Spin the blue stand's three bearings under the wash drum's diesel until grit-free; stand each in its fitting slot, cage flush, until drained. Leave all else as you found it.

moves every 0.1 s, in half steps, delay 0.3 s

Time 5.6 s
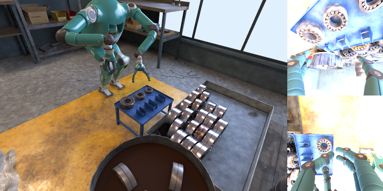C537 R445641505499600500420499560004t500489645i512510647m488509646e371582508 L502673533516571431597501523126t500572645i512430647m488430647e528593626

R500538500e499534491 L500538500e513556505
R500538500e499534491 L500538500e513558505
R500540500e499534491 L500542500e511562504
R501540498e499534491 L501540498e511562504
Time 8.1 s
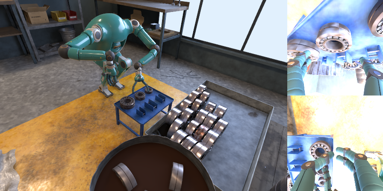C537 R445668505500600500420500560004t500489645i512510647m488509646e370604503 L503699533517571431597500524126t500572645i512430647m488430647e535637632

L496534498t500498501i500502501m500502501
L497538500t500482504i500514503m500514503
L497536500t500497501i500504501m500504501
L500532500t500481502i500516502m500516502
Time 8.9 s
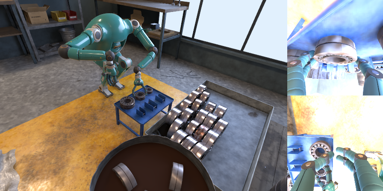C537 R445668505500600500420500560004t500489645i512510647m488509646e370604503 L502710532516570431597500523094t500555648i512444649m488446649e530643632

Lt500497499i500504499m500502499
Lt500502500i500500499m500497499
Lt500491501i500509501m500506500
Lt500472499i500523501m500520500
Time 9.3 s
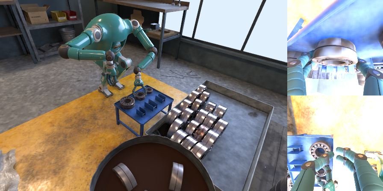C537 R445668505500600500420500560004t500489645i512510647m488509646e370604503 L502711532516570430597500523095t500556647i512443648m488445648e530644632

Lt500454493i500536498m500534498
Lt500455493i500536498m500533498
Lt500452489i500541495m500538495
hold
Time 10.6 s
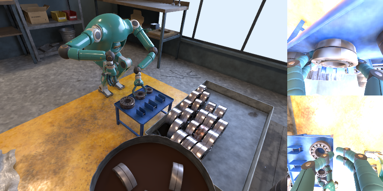C537 R445668505500600500420500560004t500489645i512510647m488509646e370604503 L502708533516571432597500523092t500554646i512444647m488446648e532641632

R512494524500512500500 L492416512500524500500e542440506
R520492536500518500500 L489440517500536500500e541444518
R526492546500524500500 L487462524498548501500e542442525
R528490552500528500500 L482476528498556501500e539434522
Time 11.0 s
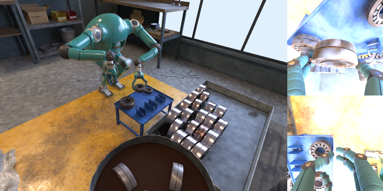C537 R447667508500600500423500564004t500489645i512510647m488509646e372606503 L500685534510571430599499513092t500554646i512444647m488446648e541629632

R531490555500530500500 L482482531501558502500e532428513
R531490555500530500500 L482480528501558502500e524412498
R527490551500528500500e549520496 L485482526498552501500e515404480
R523490546500526500500e545506494 L485484523498546501500e502394462
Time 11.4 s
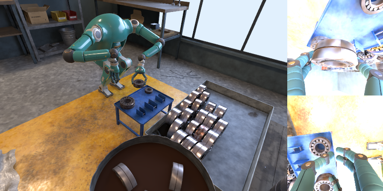C537 R452665517500600500435500576004t500489645i512510647m488509646e380614502 L497681539486571431598499479092t500554646i512444647m488446648e549616637

R521492540500522500500e540506495 L485484520501542502500
R517494533500518500500e534504497 L489482515500532500500
R515494527500514500500e529500497 L498482507499524498500e431372409
R512494524500514500500e526496497 L499486508499524498500e422394414
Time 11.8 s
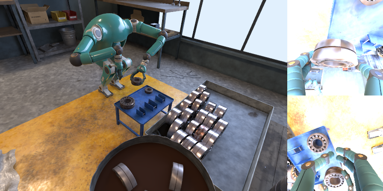C537 R458663529500600500454500589004t500489645i512510647m488509646e391617501 L491679546458571444580501440092t500554646i512444647m488446648e549593629

R512496524502514499500e526496497 L499482508499526498500e437432441
R520494536502518499500e539492496 L490482516500536500500e448460457
R527490548500524500500e557488496 L481480521501548502500e456474464
R529488554500530500500e567486499 L477480525501556502500e466488471
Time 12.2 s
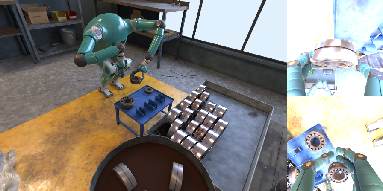C537 R461662534500600499463500593004t500489645i512510647m488509646e397617500 L490678547450571451569499428092t500554646i512444647m488446647e536573613

R529488556500532500500e568492503 L478482529500558500500e476500478
R530488558502530499500e570492506 L479482528500560500500e483508483
R530488558502530499500e572484508 L477480525500560500500e488514486
R531490555500532500500e571480510 L475482526502558499500e491520486
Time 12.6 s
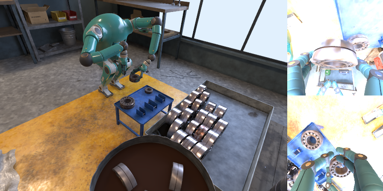C537 R468660546500600499484501599004t500489645i512510647m488509646e411615500 L485675554433571476533500406092t500554646i512444647m488446647e529570607

R531488555500532500500e571482516 L475482526500556500500e491522486
R526490549502526499500e560480515 L481484524501548502500e493524488
R520494536502520499500e544486512 L486486517501538502500e492520491
R511496519500512500500e523496509 L492490509500522500500e496510493
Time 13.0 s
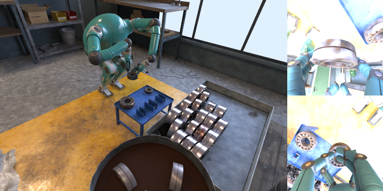C537 R474657558500600499508501600004t500489645i512510647m488509646e427611503 L480673560430571508489500401092t500554646i512444647m488446647e526574604

L497492503
hold
R500500500
hold
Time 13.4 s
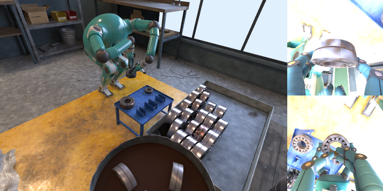C537 R477656563500600499518501598004t500489645i512510647m488509646e433609505 L478672563433571521471501404092t500554646i512444647m488446647e526577602

hold
B501498501
B502495501
B502493501
B503491502
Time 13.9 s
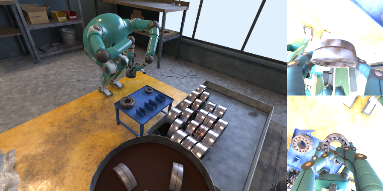C537 R477657563500600499517501599004t500489645i512510647m488509646e433609504 L478672563433571521471500404092t500554646i512444647m488446647e526577602

L500492500 B504489503
B504487503
B505485503
B505483504
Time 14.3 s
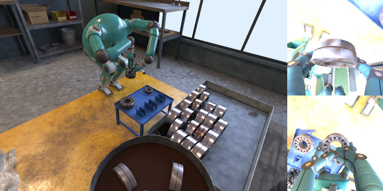C537 R476657559500600499517501599004t500489645i512510647m488509646e433609501 L476672559432571520472500404092t500554646i512444647m488446647e524577599

B506481504
B507479505
B508477505
B508475505
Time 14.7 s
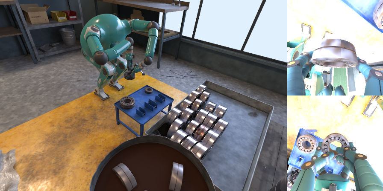C537 R474657552500600499515501599004t500489645i512510647m488509646e431609494 L474672552432571519473500404092t500554646i512444647m488446647e522577593

B509474506
B509473507
B510471507
B510469506
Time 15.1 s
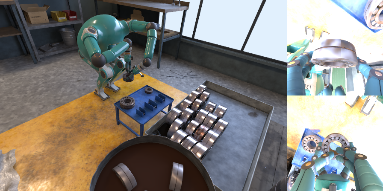C537 R472657543500600499514501599004t500489645i512510647m488509646e430609484 L472672542432571518475500403092t500554646i512444647m488446647e519577585

B511468507
B511467508
B511466508
B512465508
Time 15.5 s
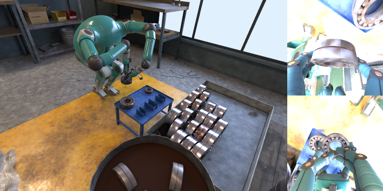C537 R469657531500600499511501599004t500489645i512510647m488509646e428609471 L469672530431571517477500403092t500554646i512444647m488446647e515577574

B512464508
B512463508
B513462508
B513461509
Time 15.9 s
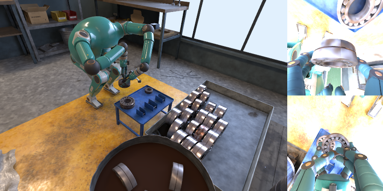C537 R466657519500600499509501600004t500489645i512510647m488509646e426609457 L466672518431571515479500402092t500554646i512444647m488446647e511577562

B513461509
B513460509
B514460509
B514460509
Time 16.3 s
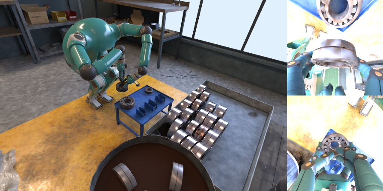C537 R462657502500600499506501600004t500489645i512510647m488509646e425609440 L462672501431571513482500402092t500554646i512444647m488446647e507577548

B513460509
B513460509
B513460509
B513461509
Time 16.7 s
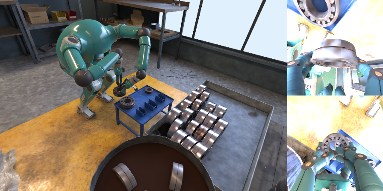C537 R460657486500600499504501600004t500489645i512510647m488509646e424609423 L460672485430571511485500401092t500554646i512444647m488446647e503577533

B513461509
B513462509
B513462508
B513463508
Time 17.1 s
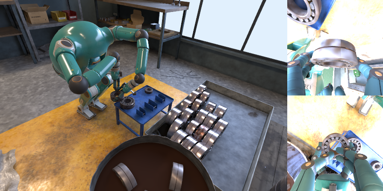C537 R457657470500600499501501600004t500489645i512510647m488509646e423609407 L458672470430571509487500401092t500554646i512444647m488446647e499577518

B512464508
B512465508
B512465508
B511466508
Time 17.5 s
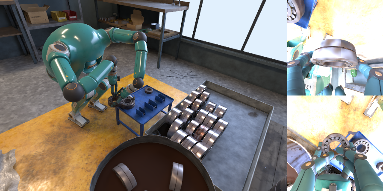C537 R456657457500600499499501600004t500489645i512510647m488509646e423609391 L456672457430571508489500401092t500554646i512444647m488446647e496577505

B510468507
B510470507
B510471507
B509473506
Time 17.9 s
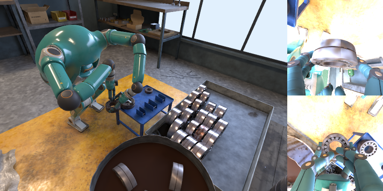C537 R455657442500600499496501600004t500489645i512510647m488509646e424609377 L455672442430571506492500400092t500554646i512444647m488446647e494577492

B509474505
B508476505
B507477505
B507479505
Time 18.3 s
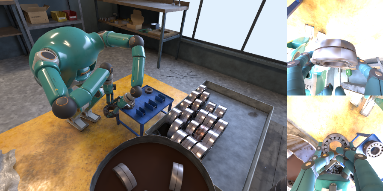C537 R454657431500600499494501600004t500489645i512510647m488509646e424609365 L454672431430571505494500400092t500554646i512444647m488446647e492577482

B507481505
B506483504
B505485503
B504487503
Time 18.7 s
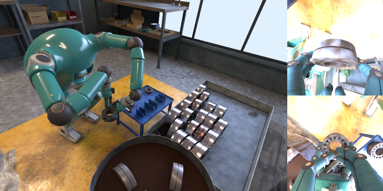C537 R454657424500600499493501600004t500489645i512510647m488509646e425609356 L454672424430571504495500400092t500554646i512444647m488446647e491577474

B503489503
B503492502
B502494501
B501496501
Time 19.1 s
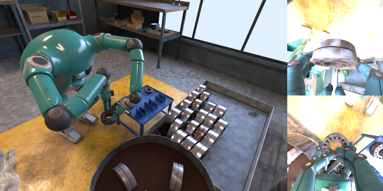C537 R453657418500600499492501600004t500489645i512510647m488509646e425609351 L453672418430571503496500400092t500554646i512444647m488446647e490577469

B501497501
B503498501
B510495502
B520490504
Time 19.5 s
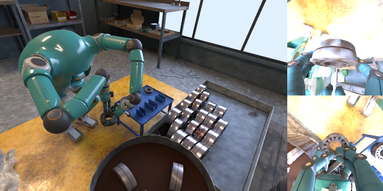C537 R453657417500600499491501600004t500489645i512510647m488509646e426609349 L453672417430571503497500400092t500554646i512444647m488446647e490577467

B531484507
B541479509
B548475511
B553473512
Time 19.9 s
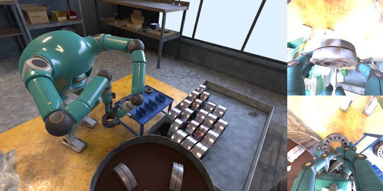C537 R459656411500600499490501600004t500489645i512510647m488509646e433609343 L460672411430571502498500400092t500554646i512444647m488446647e496577462

B556472513
B557471513
B556472513
B553473512
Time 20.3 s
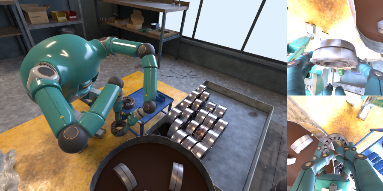C537 R480657392500600499486501599004t500489645i512510647m488509646e453609325 L481672392430571499502500400092t500554646i512444647m488446647e512577446

B548476511
B540480510
B531484508
B521489505
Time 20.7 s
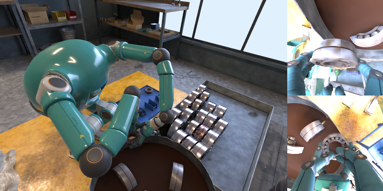C537 R497657378500600500483500599004t500489645i512510647m488509646e475609308 L498672378430571497505501400092t500554646i512444647m488446647e530577431

B511495502
hold
hold
hold
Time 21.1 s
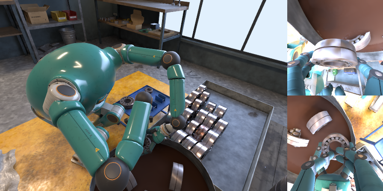C537 R506657371500600500481500598004t500489645i512510647m488509646e485609301 L506672371430571496507501400092t500554646i512444647m488446647e537577425

hold
hold
hold
Le508504512
L500494500e521526524
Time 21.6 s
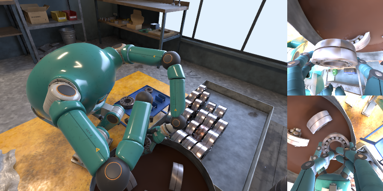C537 R506657372500600499481501598004t500489645i512510647m488509646e485609301 L506672371430571496507500400092t500554646i512444647m488446647e537577425

Le525532534
L501492502500500500500e523534536
Le521540535
L500494500e519542536
